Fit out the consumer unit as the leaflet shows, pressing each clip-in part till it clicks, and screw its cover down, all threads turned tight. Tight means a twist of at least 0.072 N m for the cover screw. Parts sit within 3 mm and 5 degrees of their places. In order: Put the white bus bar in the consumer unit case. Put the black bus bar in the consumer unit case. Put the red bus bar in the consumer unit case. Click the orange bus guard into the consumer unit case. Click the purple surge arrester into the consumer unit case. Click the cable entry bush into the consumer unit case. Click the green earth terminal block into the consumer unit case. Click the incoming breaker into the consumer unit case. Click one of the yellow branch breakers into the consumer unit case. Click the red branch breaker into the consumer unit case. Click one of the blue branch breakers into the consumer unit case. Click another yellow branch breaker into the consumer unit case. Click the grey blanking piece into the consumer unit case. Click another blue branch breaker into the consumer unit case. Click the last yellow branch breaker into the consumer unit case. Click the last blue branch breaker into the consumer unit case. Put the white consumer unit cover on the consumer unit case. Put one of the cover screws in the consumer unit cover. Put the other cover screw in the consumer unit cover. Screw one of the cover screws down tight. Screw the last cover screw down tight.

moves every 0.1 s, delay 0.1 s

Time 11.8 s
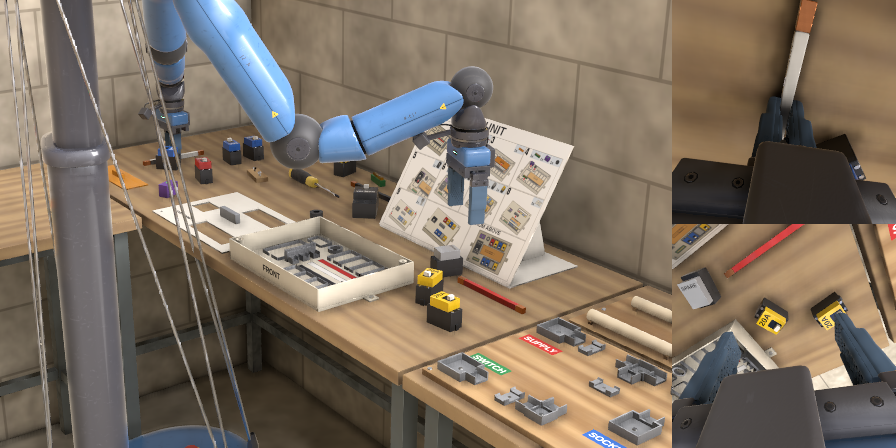C521 R560670711500600500526500403094e483634706 L390714939500600500560500420009e401622867

L500495500
L500485500
L501473499
L504461494500501500500
L508455488499502500500
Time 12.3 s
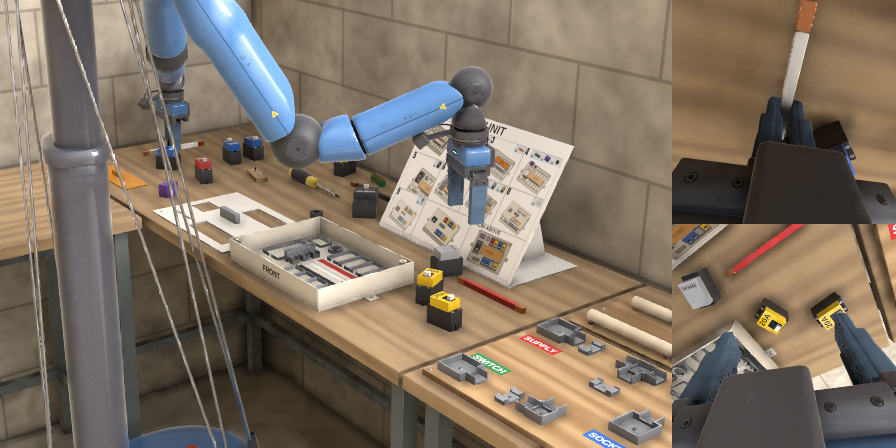C521 R560670711500600500526500403094e483634706 L391703939500600501559501419009e402628861

L519465475499506500500
L531482459500510500500
L537494450500512500500
L539498448499513500500
L539500448499514499500
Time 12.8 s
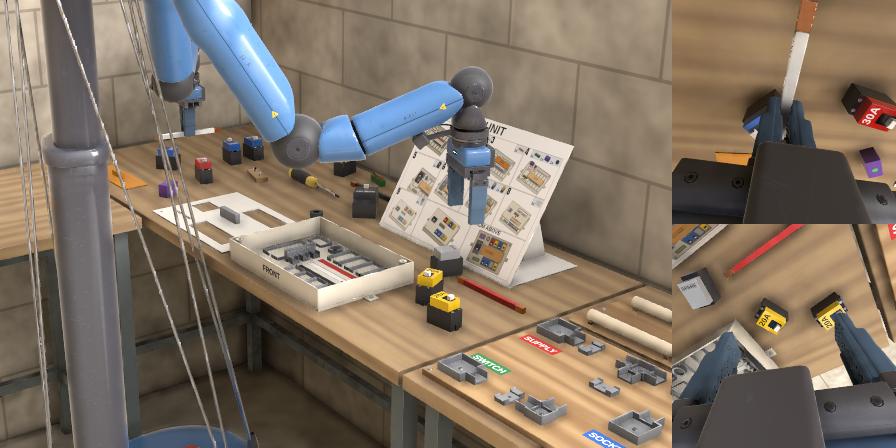C521 R560670711500600500526500403094e483634706 L407692917500600501544501410009e409641837

L539501448499514499500
L539501448499513500500
L539501448499513500500
L539501449500513499500
L539501448500513499500
